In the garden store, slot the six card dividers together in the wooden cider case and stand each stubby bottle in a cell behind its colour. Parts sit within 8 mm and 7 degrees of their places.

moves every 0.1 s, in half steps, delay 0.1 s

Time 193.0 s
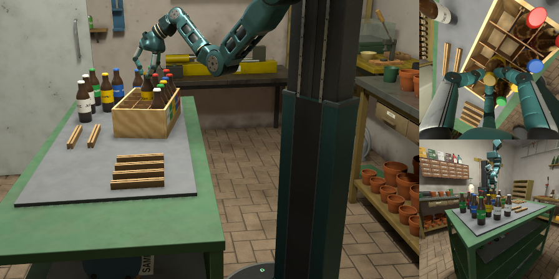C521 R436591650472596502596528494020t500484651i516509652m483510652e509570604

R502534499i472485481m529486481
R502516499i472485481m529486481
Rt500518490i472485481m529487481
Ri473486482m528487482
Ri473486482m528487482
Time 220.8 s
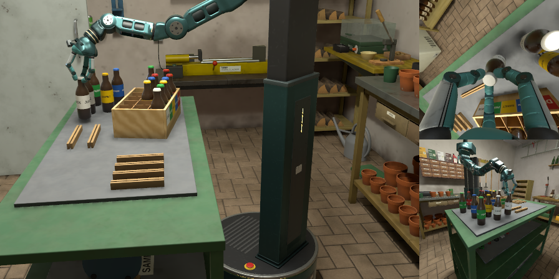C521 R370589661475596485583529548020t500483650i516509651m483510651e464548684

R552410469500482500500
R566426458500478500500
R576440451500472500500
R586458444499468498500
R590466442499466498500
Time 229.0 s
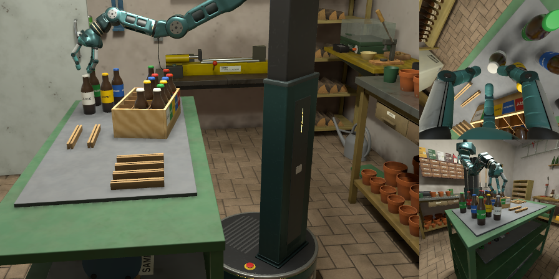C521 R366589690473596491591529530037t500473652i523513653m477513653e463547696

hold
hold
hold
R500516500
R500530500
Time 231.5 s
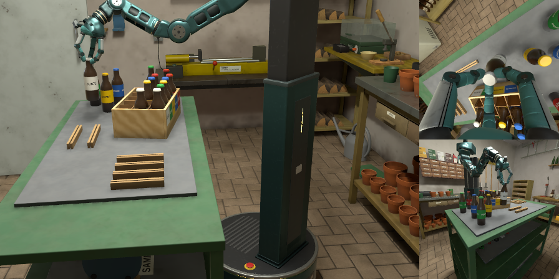C521 R381575662477596482574529561020t500483650i516510651m484509651e467553686

R560470417499464498500
R562470420500464500500
R564468424500462500500
R567468427499462498500
R568468428499464498500
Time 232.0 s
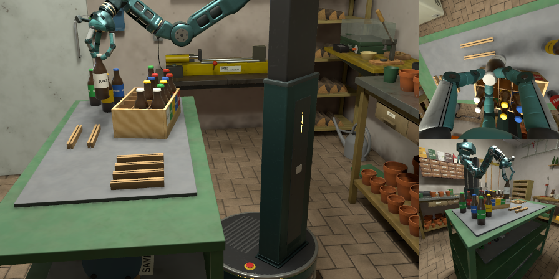C521 R397567641484596476549529582020t500483650i516509651m484509651e469555678

R569472430499464498500
R568480433499464498500
R563496442499466498500
R555514452500472500500
R537524470500482500500
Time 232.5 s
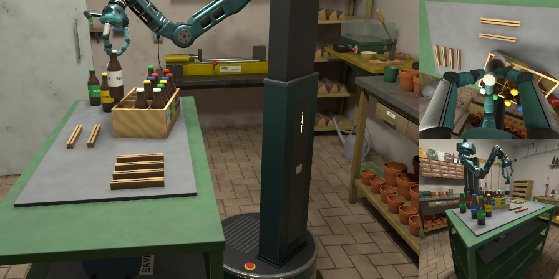C521 R415564624493596472522529593020t500483650i516509651m484509651e472556671

R518526487499492498500
R505516497
hold
hold
hold
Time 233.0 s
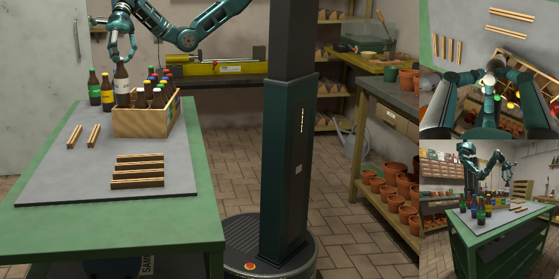C521 R419568621495596471516529594020t500483650i516509651m484509651e474559670

hold
hold
R501496502
hold
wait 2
R503506501
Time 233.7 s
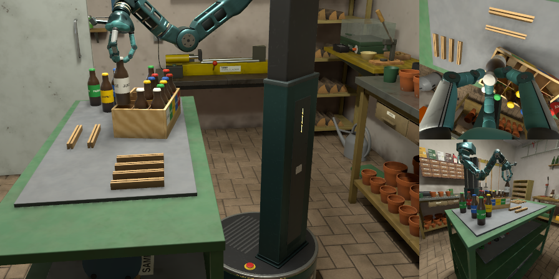C521 R419568621495596471516529594020t500483650i516509651m484509651e474559670

R505516502498500501500t500522488i468482477m532483477
R505522502t500520489i470483479m530484479
R503524501t500519490i471484481m529485480
R501536502i472485481m528485481
R500550500t500518491i473485482m527486482
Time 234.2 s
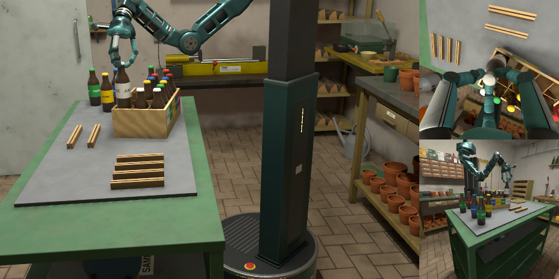C521 R419575621495595471516530594020t500482650i517510651m484509651e477563671

R501566502i473485483m527486483
R500572500t500517491i474485483m526486483
R501570502i474486483m526487483
R503560501t500516492i475486484m526487484
R503542501i475486484m525487484
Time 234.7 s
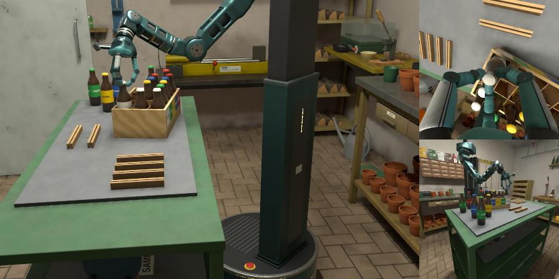C521 R419593621495595471516530594020t500482651i517510651m484509651e482569673

R500526500i475486484m525487484
R500510500i475486484m525488484
Ri476487485m525488485
Ri476487485m525488485
Rt500515492i476487485m525488485
R500502500t500512495i481490490m519491490
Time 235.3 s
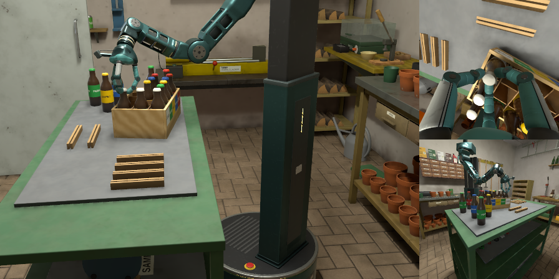C521 R419596621495595471516530594021t500482651i517510651m484509651e484570674

R500500500t500504498i493496497m507497497
Rt500499500i501500500m499500500
Rt500499500
R500500500t500499500i501501500m499501500
Rt500498500i502501500m499501500
Rt500497500i503501500m498501500
Rm498501500
hold
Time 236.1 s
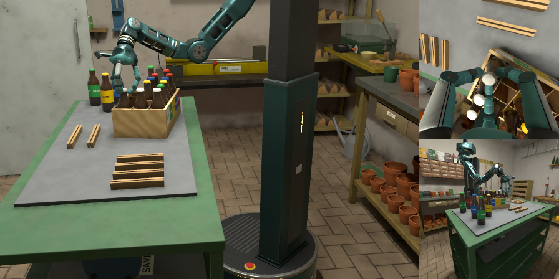C521 R419596621495595471516530594030t500477651i521512652m480511652e484570673

R500496500t500498500i501501500m498501500
R500484500t500497501i502501501m498501501
R499468503m498501501
R501446513500502500500t500498501
R502432528500506500500m499501500
R506442559500514500500
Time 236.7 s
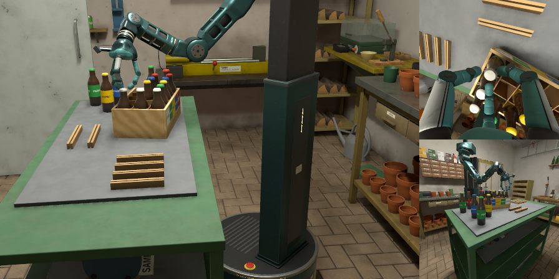C521 R419588623494595471517530594035t500474652i522513652m478513653e481568674

R508464589500522500500
R512486607500526500500
R512498611500528500500
R511506614501530497500
R510510612502532499500
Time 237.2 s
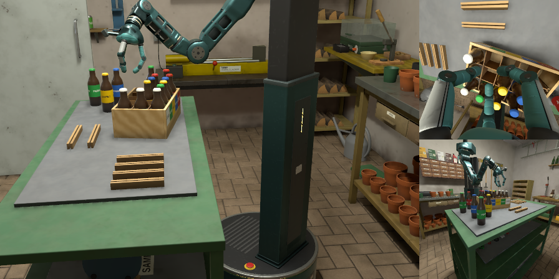C521 R422581647488595472537530588036t500474652i522513652m477513652e486575686

R510512612502532499500
R510512612502534499500
R510510612500534500500
R510510612500534500500
R510510612502534499500
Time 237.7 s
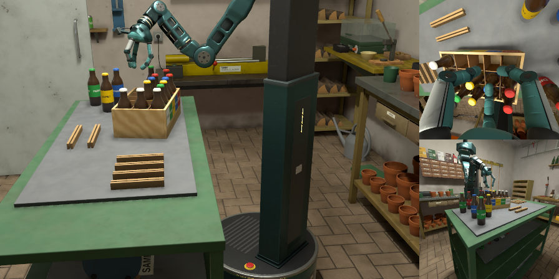C521 R424584677480595477562530573036t500474652i522513652m477513652e494580699

R510510610502536499500
R510510610502536499500
R512512611502536499500
R512510611500536500500
R510510610500536500500
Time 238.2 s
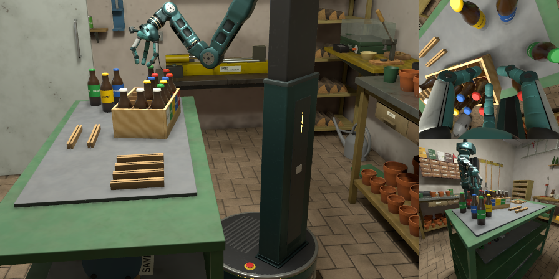C521 R427587707475595485582530549036t500474652i522513652m477513652e501583708

R510510606502534499500
R509510595502530499500
R507506572502522499500
R503504545502514499500
R501502522
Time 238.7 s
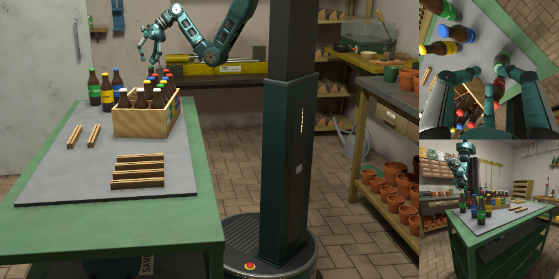C521 R429589731472596492592529526036t500474652i523513652m477513652e503582715

hold
R499498498501500502500
hold
hold
hold
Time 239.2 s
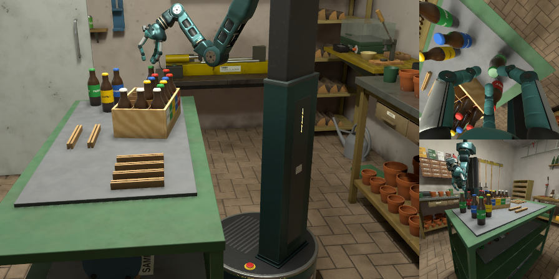C521 R428589733471595493592530525036t500474652i523513652m477513652e504582715

hold
R500502500
hold
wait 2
R500516500499500498500
R500532500
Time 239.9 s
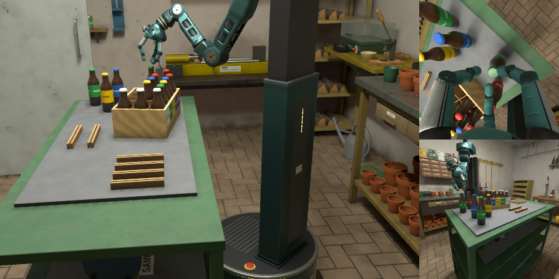C521 R428590733472596493592529525036t500474652i523513652m477513652e504583714

R500538500
R500536500500502500500t500503500i498499500m502499500
R500522500t500508500i493496500m507496500
R502510499t500503499i496498499m504498499
R500502500t500512495i484491492m516491492
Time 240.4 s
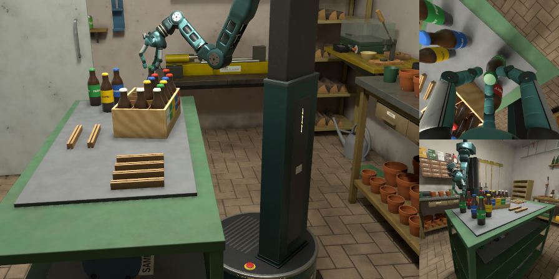C521 R429598733472596493593529524026t500479652i519511653m481511653e507585712

Rt500520489i473484482m527485482
Rt500526485i466480474m533481475
Ri467481475
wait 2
Rt500523487
R501494502m532482476
hold
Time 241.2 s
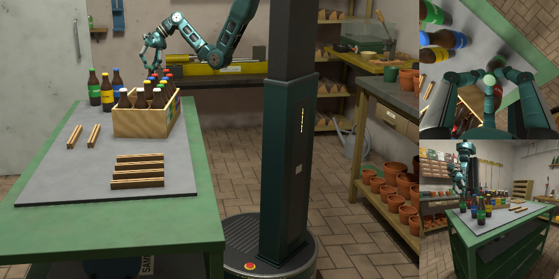C521 R428598733472596493593529524020t500483650i517510651m484509651e507585712

R502494499
hold
hold
R500482500
R499464498
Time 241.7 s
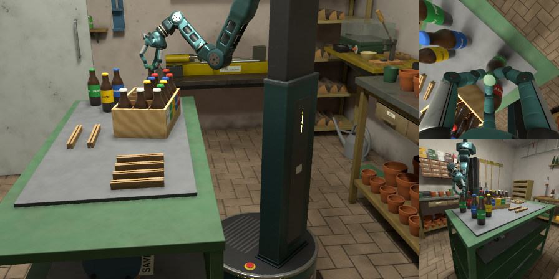C521 R429598733472596493593529524020t500484650i517510651m484509651e507585712

R499438489500496500500
R500416476500494500500
R497406455500488500500
R495414434500484500500
R495428418500480500500
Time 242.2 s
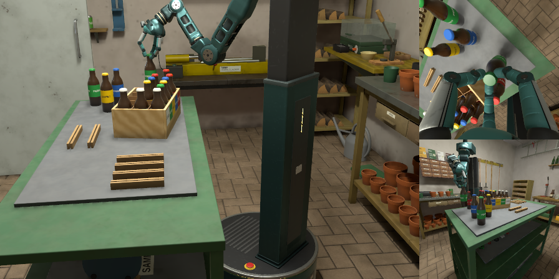C521 R428579726472596491591529530020t500484650i517510651m484509651e496578715

R493440409500478500500
R490450403500476500500
R490458399499474498500
R492466398497474499500
R491472396498474501500i467482476m532483476
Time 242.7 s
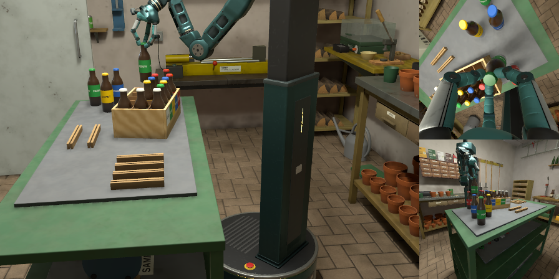C521 R426566701475596486583529548020t500484650i517510651m484509651e485573707

R491474396498472501500i467482475m532483476
R490478394500472500500i467483476m533483476
R490480394500474500500i467483476m533483476
R490482394500474500500i467483475m533483476
R492482393498476501500i467483475m533483476
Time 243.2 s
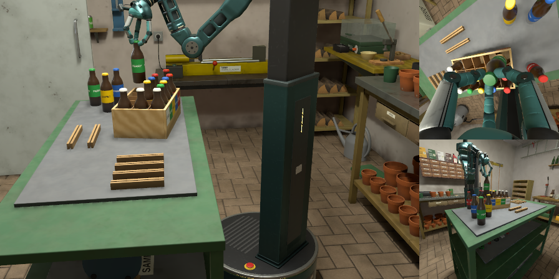C521 R423561673480596480569528567020t500484650i517510651m484509651e478568693

R492484393498476501500i467483475m533483476
R492490393498476501500i467483476m533483476
R491500396498478501500i467483475m533483476
R492518407500480500500i467483476m533483476
R493532424500484500500i467483475m533483476
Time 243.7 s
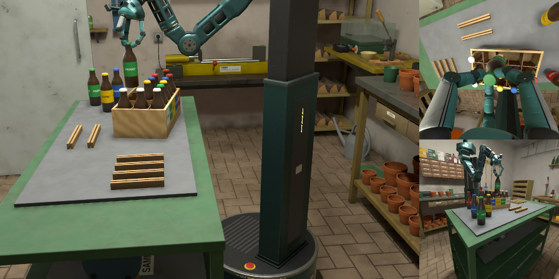C521 R421560644484596476553529580020t500484650i517510651m484509651e476564678

R496536453498490501500i467483476m533483476
R500530482i467483476m533483476
R502516499i467483476m533483476
Rt500519488i466483476m533483476
Ri466483475m534483475
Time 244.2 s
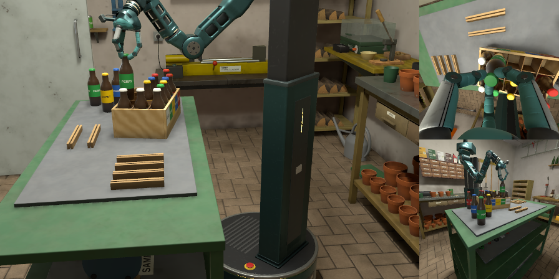C521 R420568635486596474548529583019t500486649i517510651m483510651e479567676

Ri466483475m534483475
Ri466484475m534484475
Ri466484475m534484475
R503498501i466484475m534484475
R504498503i465484475m534484475
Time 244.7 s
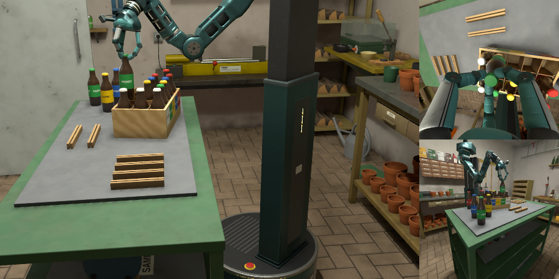C521 R420568636486596474548529583019t500486649i517510651m483510651e479567676

Ri465484475m534484475
Ri465484475m534484475
Ri465485475m534484475
Ri465485475m535485475
R502500499503500501500t500519489i465485475m535485475
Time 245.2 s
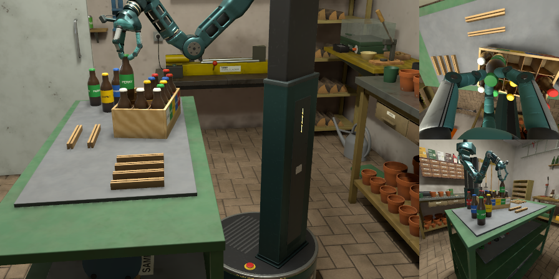C521 R420568636486596474548529583019t500486649i517510651m483510651e479567676

R502508495506500499500i465485475m535485475
R502516495508500498500t500516490i467486477m533486477
R501520497t500515491i468487479m531487479
R500528500t500514492i469488480m530488480
R501540502t500513493i470489481m530489481
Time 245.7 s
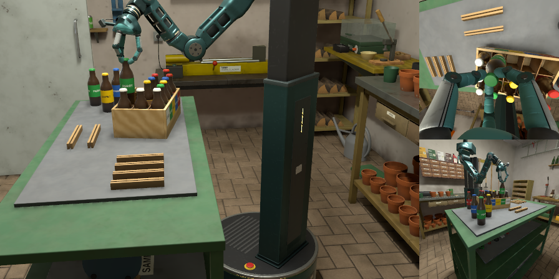C521 R420573635486597479548525584019t500486649i517510651m483510651e481569675

R503556501i470489481m529489481
R503568501t500512494i470489482m529489482
R503570501i471490482m529489482
R503568501i471490483m529490483
R501552502t500511494i471490483m528490483
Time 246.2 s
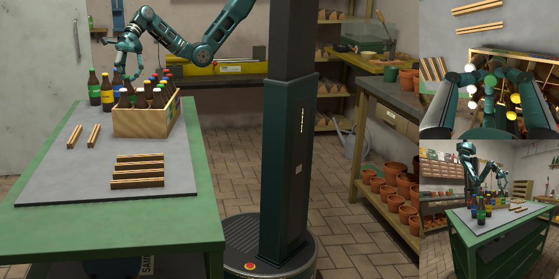C521 R420591635486597478548525584019t500485650i517510651m483510651e489576677

R501534502i472490483m528490483
R500516500i472491483m528491483
Rt500510495i472491484m528491484
Ri472491484m528491484
Ri472491484m528491484
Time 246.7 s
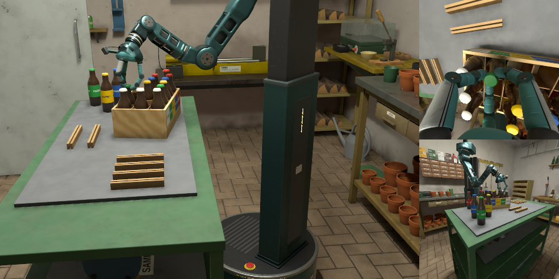C521 R420596635486597478548526584020t500485650i517510651m483510651e492578678

Rt500509495i472491484m528491484
R502502499t500505498i485495493m515495493
R503500501t500501500i499500500m501500500
Rt500499500i501500500m499500500
Rt500498500i501501500m499501500
Rt500498500i501501500m499501500
Rt500497500i502501500m498501500
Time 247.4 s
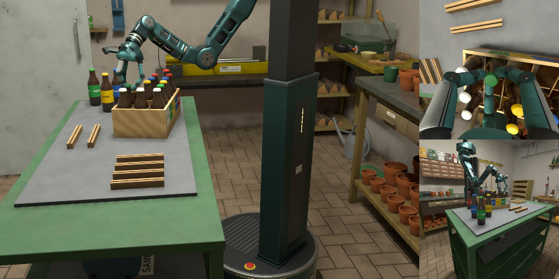C521 R420596635486597478548526584025t500483650i520511652m481511652e492578678

R500500500t500497500i503501500m497502500
Rm498501500
hold
R499500498
hold
hold
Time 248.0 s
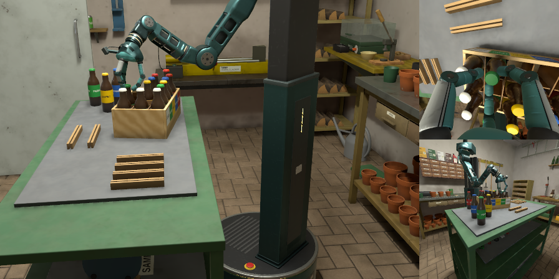C521 R420596635486597478548526584031t500480650i523513652m479512652e492578678

hold
R500486500
R498470501
R495448509500502500500
R490436520500504500500t500499500i498499499
